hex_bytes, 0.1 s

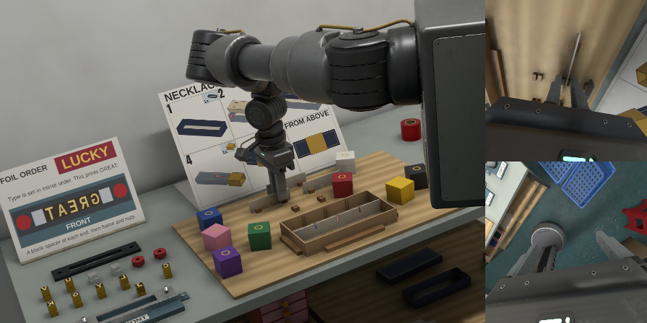R 820 452 1356, 0 100 0, 99 0 -15, 110. L -40 796 1576, 0 100 0, -41 0 91, 19. Base. Camera 832, -6 41 91, 99 16 0

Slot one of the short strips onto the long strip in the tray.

8008008008008008000008017FE7F9800800800FFF800800800
